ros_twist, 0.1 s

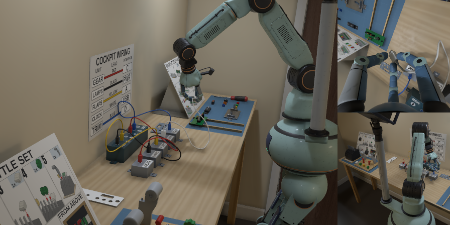R 432 69 183, -15 -48 -87, 13 86 -50, 22, tips 0 -23 147, 15 8 148, -15 7 148. Base. Camera 82 1816 636, 24 -93 -29, -96 -28 7

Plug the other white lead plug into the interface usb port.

twist: {linear: {x: 0.147, y: 0.101, z: 0.043}, angular: {x: 0.66, y: -0.07, z: 0.11}}
gripper: {position: 0.007}
thumb: {thumb_x: 0.000, thumb_y: 0.000, thumb_z: 0.000}
index: {index_x: 0.000, index_y: 0.000, index_z: 0.000}
middle: {middle_x: 0.000, middle_y: 0.000, middle_z: 0.000}
cmd_vel: {linear: {x: 0.000, y: 0.000}, angular: {z: 0.00}}
